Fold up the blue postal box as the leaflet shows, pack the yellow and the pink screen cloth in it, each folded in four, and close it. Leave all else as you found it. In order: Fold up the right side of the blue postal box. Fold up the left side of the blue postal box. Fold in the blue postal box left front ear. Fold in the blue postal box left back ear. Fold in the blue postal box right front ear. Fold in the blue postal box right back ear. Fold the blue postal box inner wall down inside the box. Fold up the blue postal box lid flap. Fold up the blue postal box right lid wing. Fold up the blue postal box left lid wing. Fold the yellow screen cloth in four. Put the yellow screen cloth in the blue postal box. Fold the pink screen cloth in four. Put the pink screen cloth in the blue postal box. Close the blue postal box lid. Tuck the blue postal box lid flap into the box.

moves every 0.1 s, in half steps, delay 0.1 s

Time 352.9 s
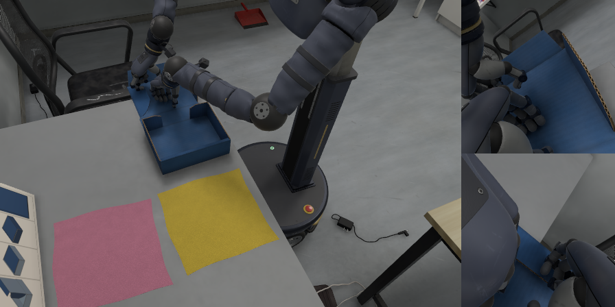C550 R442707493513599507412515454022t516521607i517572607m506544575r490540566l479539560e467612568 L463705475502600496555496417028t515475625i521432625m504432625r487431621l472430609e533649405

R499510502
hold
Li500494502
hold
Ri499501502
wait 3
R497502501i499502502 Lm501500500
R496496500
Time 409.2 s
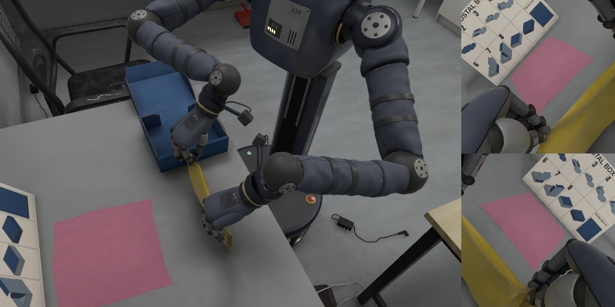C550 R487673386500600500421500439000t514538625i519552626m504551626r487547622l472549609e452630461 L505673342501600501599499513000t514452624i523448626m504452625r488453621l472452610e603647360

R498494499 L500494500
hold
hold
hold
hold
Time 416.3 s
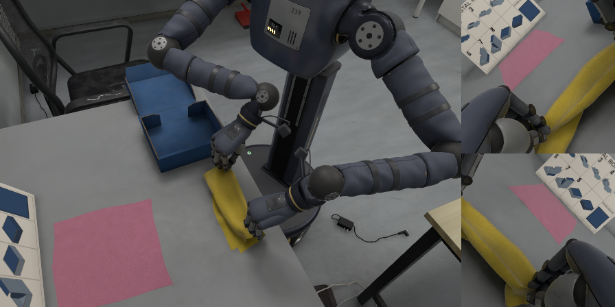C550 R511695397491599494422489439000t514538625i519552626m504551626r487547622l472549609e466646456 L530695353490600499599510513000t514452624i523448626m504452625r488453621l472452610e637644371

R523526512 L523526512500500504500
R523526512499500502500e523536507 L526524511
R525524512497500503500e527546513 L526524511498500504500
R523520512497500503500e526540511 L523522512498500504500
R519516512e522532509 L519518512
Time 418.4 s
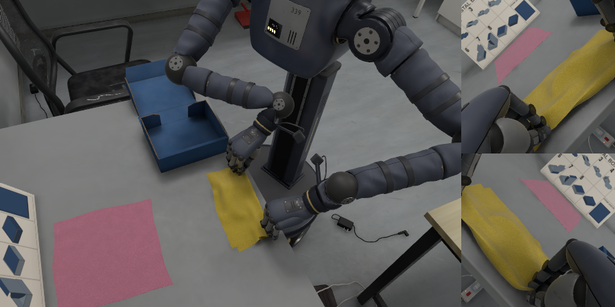C550 R521705402487599491422484439000t514538625i519552626m504551626r487547622l472549609e475659459 L539704358485599499598515513000t515451623i523447626m504452625r488453621l472452610e645638375

hold
hold
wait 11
R502500501t503521491i501488495m500496497r500502500l500502500e505508504 L500498500t502487494i497510496m500502499r500498501l500498500
R502498501t502507496i502500499m500506499r500511501l498509501e506512507 L502498501t501503499i498500499m500491501r499488501l498490501
R502498501t501490499i501514500m500515500r499522502l499520501e505514509 L502498501t501518501i498486500m499484502r499479501l499479501
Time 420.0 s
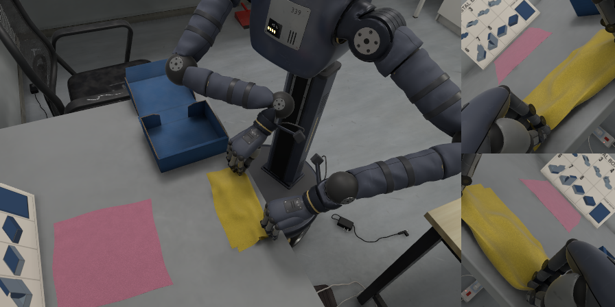C550 R521704402487599491422485439000t515539624i521553626m504555625r487554622l471555610e476661459 L540704358485599499598515513000t515452623i522445626m504449624r487446622l471445610e646638375

R502496501t500483500i500517500m500518500r500520500l500521500e507514509 L502496501t501524501i499484499m499482501r500479500l501479500
R501496503t500482501i500517499m500514500r501512499l502513499e507512509 L502496501t500522502i499486500m500487500r501488499
R501496503t500491500i500509499m500507500r501506499l502507499e506512507 L504498502m501491499r501494499l501494499
R502498501t500498500i500503500e508512507 L504498502t500505500
R502496501e508512507 L502496501r500499500
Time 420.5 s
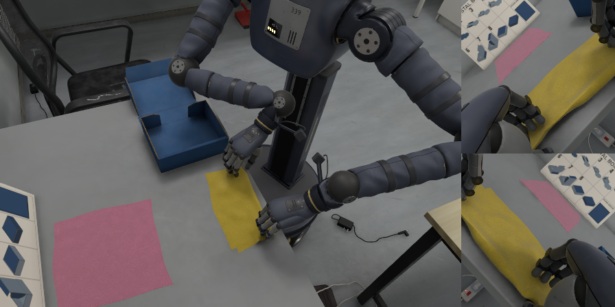C550 R522703402487599491422485439034t515522624i521572625m504571625r488572622l473574609e477664462 L540703358485599499598515513033t515477624i521429626m504429625r488428622l472427610e646636374

R502496501e508512507
R502496501e508512507 L501496503
R500488500 L502488501499502497500
R498478499502496496500 L500480500500504496500
R496468498504490495500 L498470499500508494500
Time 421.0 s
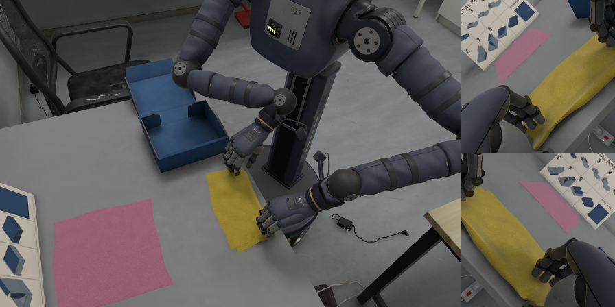C550 R522700402489599492423487437034t515522624i521571625m504571625r488572622l473574609e478666463 L541700358487599499599513511034t515478624i521429626m504429625r488428622l472426610e646635374

R494462498507486494500 L498462499501512492500
R493462497506480496500 L498464499500516494500
R491466496503476497500 L498468499500520496500
R489470495503476497500 L498472499500522496500
R489472495503474497500 L496472500500524496500
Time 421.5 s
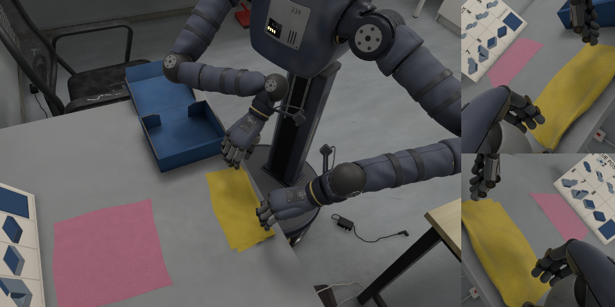C550 R520691401493600495435492424034t515523624i521571625m504571625r488572622l473574609e471660463 L540691358492600500600508495034t515478624i521429626m504429625r488428622l472426610e644632371

R486474497503474499500e463472507 L496474500499524497500
R484476496503474499500 L496478500499524497500
R483478493503474497500 L495480502500522496500
R481480492503474497500 L493482501500522496500
R479482494503474497500 L491484501500524496500
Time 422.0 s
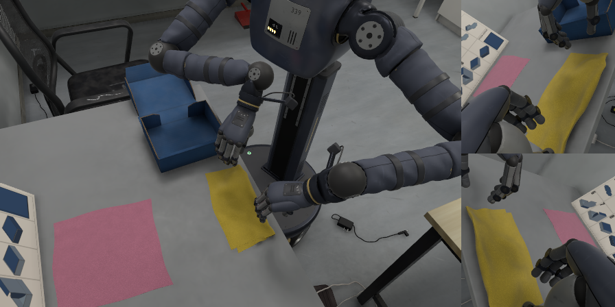C550 R516685400496600496456495410034t515523624i521571625m504571625r488572622l473574609e461654467 L539685358495600501596505473034t515478624i521429626m504429625r488428622l472426610e640636369

R479486494503474497500 L490486503500524496500
R478488491503474499500 L490488503499522497500
R476490490503476499500 L492492503499522497500
R477494493503478497500e479492524 L492494503500520496500
R479496494503480497500 L492496503500518496500
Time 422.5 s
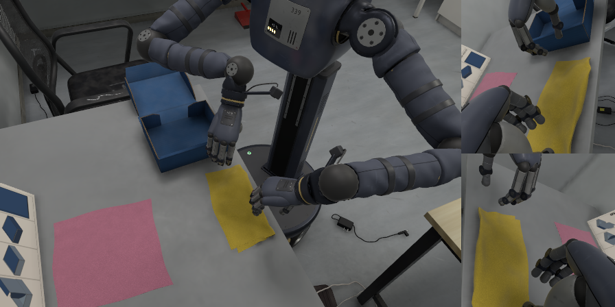C550 R510681397499600499479499402034t515523624i521571625m504571625r488572622l473574609e453649472 L537682359499600501588501453034t515478624i521429626m504429625r488428622l472426610e632640366

R483498495503486499500 L493498501499514497500
R489498495500490500500 L495500502500510500500
R496500498
hold
hold
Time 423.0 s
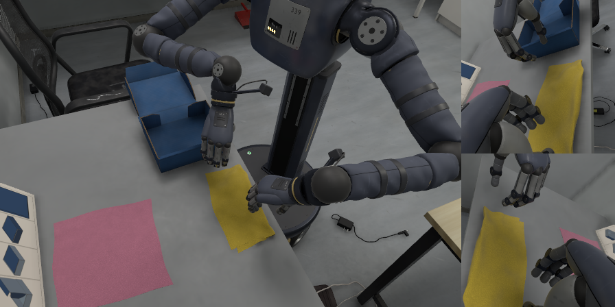C550 R507681396499600500487500401034t515523624i521571625m504571625r488572622l473574609e451648475 L536682359500600501584500446034t515478624i521429626m504429625r488428622l472426610e629642366

R499500497500498500500t500497500i500503500m500503500r500503500l500503500 L499498502500502500500t500503500i500496499m500497500r500497500l501497500
R496500494501496498500 L499500502500506500500
R493502491501492498500 L500502504499510502500i500497500
R493502486500490500500 L501502507499512502500
R492504482500488500500 L501502509497514501500
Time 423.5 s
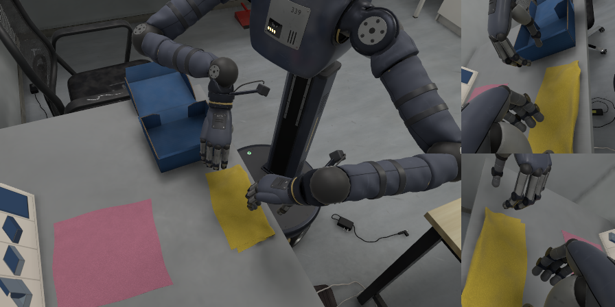C550 R506682394500600500493500400039t515520624i521574625m504574625r488575622l473577609e451647475 L536682360499600500580501440040t515480624i521425625m504426625r488425622l473424610e629642365

R494506478501484498500 L498504510497518503500
R494510478501484498500 L497506512498520504500
R494510478501486498500 L497508514499518502500
R496512477501486498500 L496508516499518502500
R499512476499484497500 L495510517498518504500
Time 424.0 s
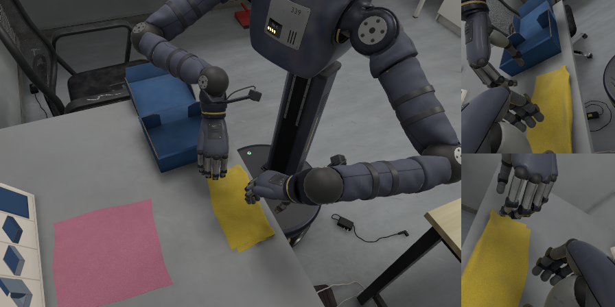C550 R504684388501600502507502400039t515520624i521574625m504574625r488575622l473577609e451646474 L535684363497600499569502427040t515480624i521425626m504426625r488425622l473424610e626645365

R499514476499484497500 L493510517498518504500
R501514477499486497500 L494512519497518501500
R502518473499488497500 L492512519497518501500
R503522471501488498500 L492514520499518502500
R506526470501488498500 L490518524499518502500
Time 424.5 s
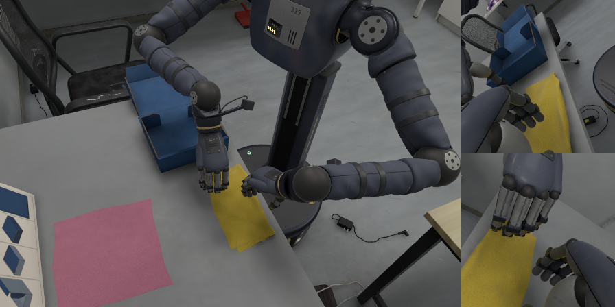C550 R505689381503600502520501402039t515520624i521574625m504574625r488575622l473577609e453646470 L533688369494600498555502416040t515480624i521425626m504426625r488425622l473424610e622648365

R506528468498488499500 L488522530499518502500
R508530471498488499500 L485526533499518502500
R506532474499488497500 L485532531499518502500
R506532481499490497500 L488534525499518502500
R505534487498494499500 L490536520500516500500
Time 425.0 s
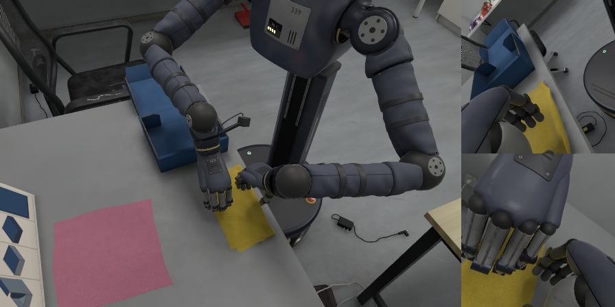C550 R507698373505600502531501405039t515520624i521574625m504574625r488575622l473577609e458649465 L529696377492600498539502408040t515480624i521425626m504426625r488425622l473424610e616653367

R506532491 L492536514498510499500
R504530495500498500500 L494534510498506499500
R503522497 L498528506500504500500
R503516499 L499520502
L500510500499502502500
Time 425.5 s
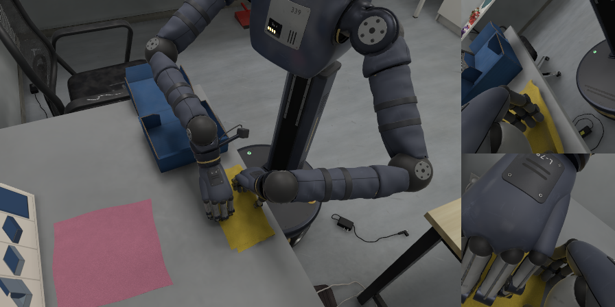C550 R508705372505600502533500406039t515520624i521574625m504574625r488575622l473577609e461652465 L528704379492600498533501406040t515480624i521425626m504426625r488425622l473424610e613657368

hold
L499498502500500500500
hold
L500500500
R500504500 L500504500
R500508500 L500504500
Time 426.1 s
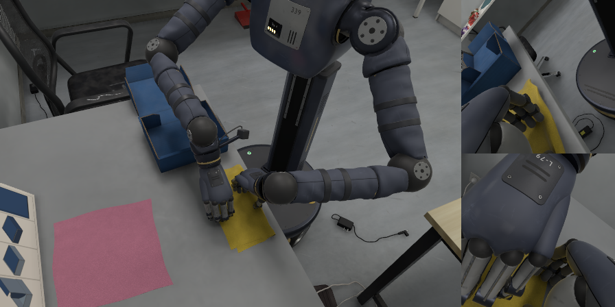C550 R508705372505600502533500406039t515520624i521574625m504574625r488575622l473577609e461652465 L528705379492600498533501406040t515480624i521425626m504426625r488425622l473424610e613657368

R500508500 L500504500
R500508500 L500506500
R501510503 L500506500
Rm500501501 L500504500
R499510502 L498504499
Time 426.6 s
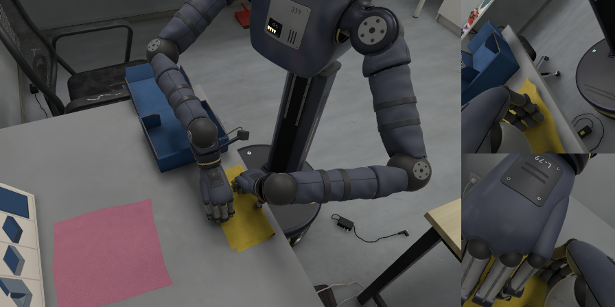C550 R508706372505600501533500406039t514519624i521574625m504574625r488575622l473577609e462652465 L528706379492600498533501406040t515480624i521426625m504426625r488425622l473424610e613658369

Rt501500501 L498506499
hold
Ri500501500
Rm501501501 L499506497i501500500
Rt501499500
L501508498
Rt501499500
hold
Rm500502501
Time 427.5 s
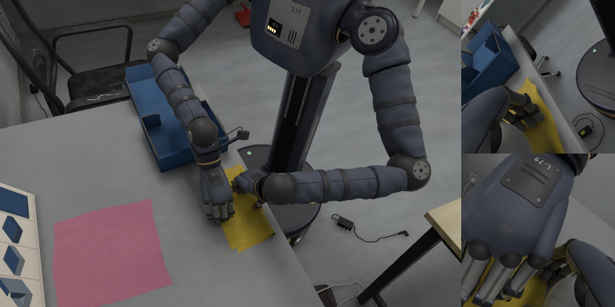C550 R508706372504600501533500406040t515520624i521575625m505574625r488575622l473577609e462652465 L528706379491600498533501406040t515481624i521426625m504426625r488425622l473424610e613658369

Rt501504500i500496500m500496500r500495500l500497500 Lt500497500i500504500m500504500r500504500l500502500
Rt500505500i500495500m499495500r500494500l500496500 Lt500496500i500505500r500505500l500503500
Ri500495500r500494500l500496500 L501506498t500496500m500505500r500505500l500503500
Rt500505500i500495500m500495500r500494500l500496500 Lt500496500i500505500m500505500r500505500l500504500
Rt500505500i500495500m500495500r500494500l500495500 L499508497t500496500i500505500m500505500r500505500
R500510500500500500500t500505500i500495500m500495500r500494500l500495500 Lt500496500i500505500m500505500r500505500l500504500
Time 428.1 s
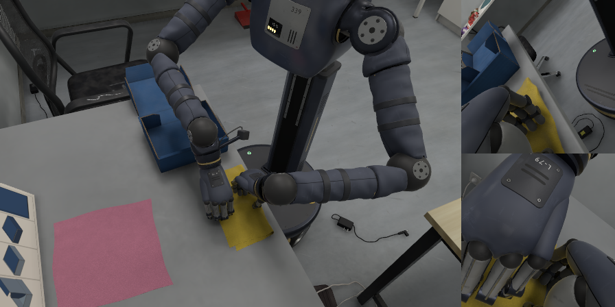C550 R508706372505600502533500406028t515524625i521567625m504566625r488565622l473570609e462652465 L528706379491600498533501406029t515476624i521431625m504434625r488433622l473429610e613658369

Rt500505500i500495500m500496500r500494500l500495500 Lt500496500i500505500m500505500r500505500l500505500
Rt500506500i500495500m500496500r500494500l500495500 Lt500496500i500505500m500505500r500505500l500505500
Rt501506500i500495500m500496500r500494500l500495500 Lt500496500i500505500m500505500r500505500l500505500
Rt501506500i500495500m500496500r500494500l500495500 L502508496t500495500i500505500m500505500r500505500l500506500
R498512499t500507500i500495500m500496501r500494499l500495500 Lt501495500i500506500m500505500r500505500l500506500
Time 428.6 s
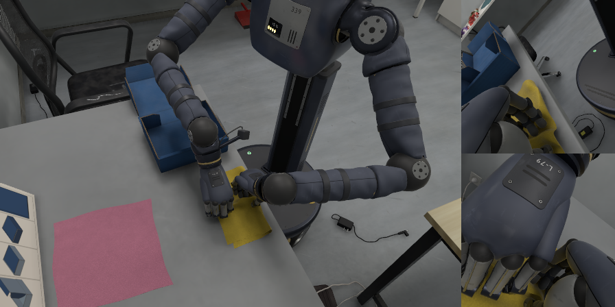C550 R508706372504600502533500406015t515529625i521559626m504559625r487556622l472562609e462652465 L528706379491600498533501406017t514472624i521437626m504441625r488441622l473437610e613658369

Rt500507500i500494500m500496501r500494499l500494500 L502508496t501495500i500506500m500505500r500505500l500506500
Rt500502500i500494500m500495500r500494500l500494500 Lt501495500i500506500m500505500r500505500l500506500
R498510499t500501499i500492499m500494499r500495500l500494500 Lt500495500i500506500m500505500r500506500l500506500
Ri500491498m500494499l500494500 Lt500494500i500506500m500505500r500506500l500506499
Ri500492498m500494500l500494500 Lt500493499i500507499m500506499r500506499l500506499
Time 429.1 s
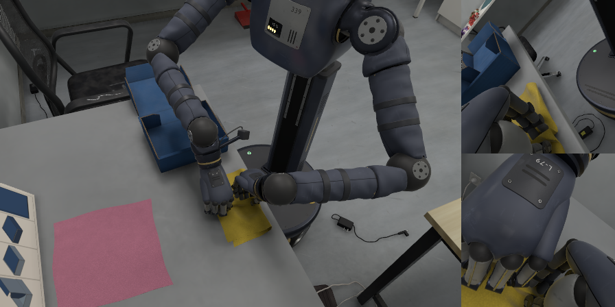C550 R508706372505600501533500406006t515531625i521553626m504552625r487547622l472553610e462652465 L528705379491600499533502406006t514467625i521445627m504448626r487449622l472447609e613658369

R497512501i500497499m500495500 Lt501493498i500505498m500502499
Rt500508498i499495498m500499499 Lt502484495i499510496m500505497
Rt501517496i499491497m501498498 Lt502476492i499513495m501506497
Rt502524492i499488495m501496497 Lt503474491i499514495m501507497
R497510501t502525491i499487494
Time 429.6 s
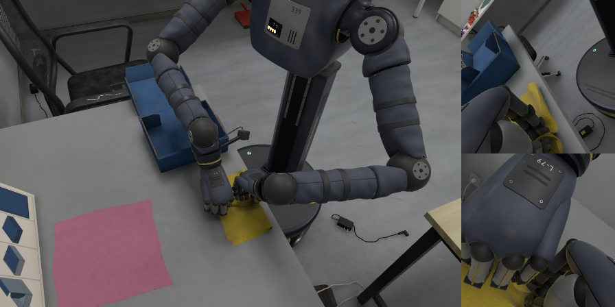C550 R508706372505600501533499406002t515534624i522550626m504550625r487547621l472549610e462652465 L527706379491600498533501406000t516464625i522449626m504450625r487452622l472451609e613658369

Ri498486494m500494497
Rm500493497
Ri492488495
R497510501
Ri494486494m501494497
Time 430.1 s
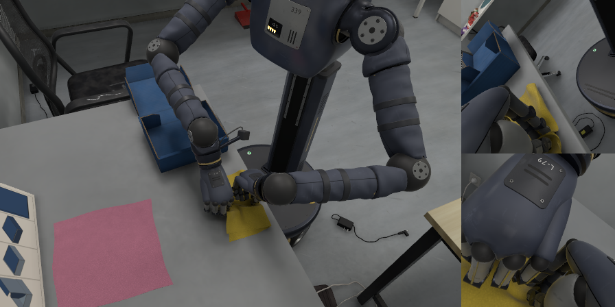C550 R508706372505600501533500406000t515539623i521552626m504549625r487547621l472549610e462652465 L528706379491600498533501406000t516464625i523449626m504449626r487452622l472451609e613658369

hold
R496512500
hold
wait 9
R497506501 L503506499
R497502501 L503500499
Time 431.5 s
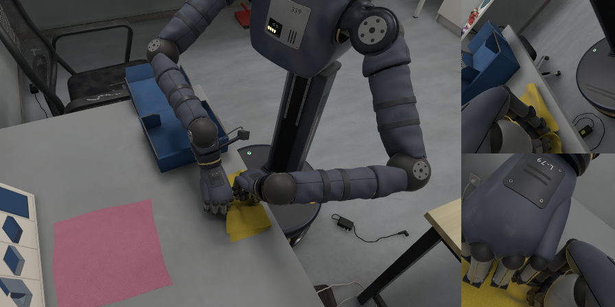C550 R508706372505600501533500406000t516539623i522552626m504550625r487547621l472549610e462652465 L528705379491600498533501406000t516464625i523449626m504449626r487452622l472451609e613658369

R497492501 L503490499
R497480501 L500482500
R497472501 L500474500t501476491m500508497
R500468500 L502470501
R500468500 L500468500t501476490i497513494
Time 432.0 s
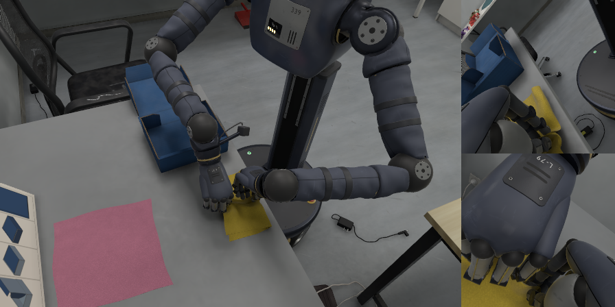C550 R508700372505600501533500406000t516539623i522551626m504550625r487547621l472549610e460650465 L528700379492600498533501406000t516463625i523449626m504450626r487452622l472451609e613656367

R500468500 L498468499
R498468499 L500470500i497514494
R498468499 L500470500
R500468500 L500470500
R499468502 L500470500
